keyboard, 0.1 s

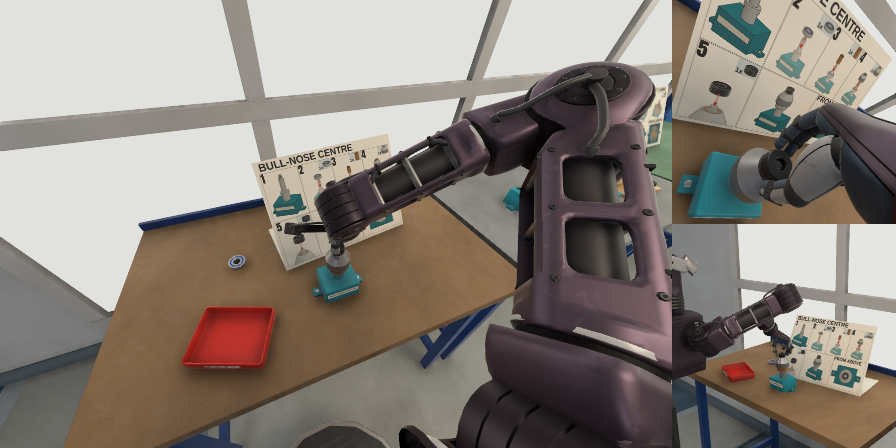R 2 368 332, -1 100 -1, 7 1 100, 34, tips 13 16 105, 20 63 105, 5 62 105, -8 34 55, -18 33 50. Base. Camera 526, 0 67 74, 100 0 0

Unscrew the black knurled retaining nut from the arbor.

> d1 e12
